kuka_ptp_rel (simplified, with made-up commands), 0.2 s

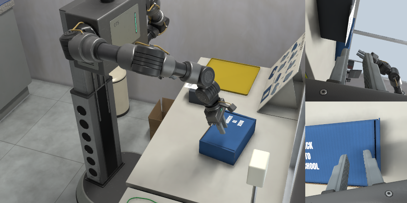R joints 101 11 -127 81 -40 3 -23, 648 -87 151, 28 20 -94, 15 -97 -17, 25. L joints -19 49 -88 124 79 18 -81, 234 244 101, 97 -24 -4, 4 -3 100, 24. Torso joints 816. Base. Camera 1109 -1316 1252, -44 67 -59, 85 52 -4

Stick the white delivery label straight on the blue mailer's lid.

R: PTP_REL {A1 -0.41, A2 2.29, A3 1.32, A4 -1.13, A5 1.83, A6 0.74, A7 -21.41}
R: GRIP(18.0)
L: PTP_REL {A1 -1.30, A2 -0.81, A3 5.33, A4 -2.50, A5 -3.08, A6 -1.42, A7 2.85}
